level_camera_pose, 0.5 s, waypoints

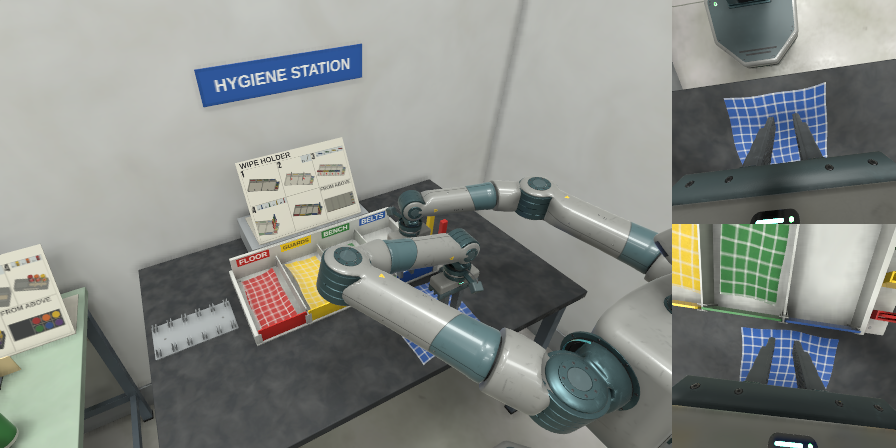R 193 884 914, 0 100 0, 89 0 45, 32. L 286 884 730, 0 100 0, -89 0 -45, 32. Base. Camera 982, -2 60 80, 100 4 0
R548721479500600500589500545032 L571721432500600500411500455032 B500500500

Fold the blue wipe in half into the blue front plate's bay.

R554736477500600500589500545048 L577736431500600500411500455048
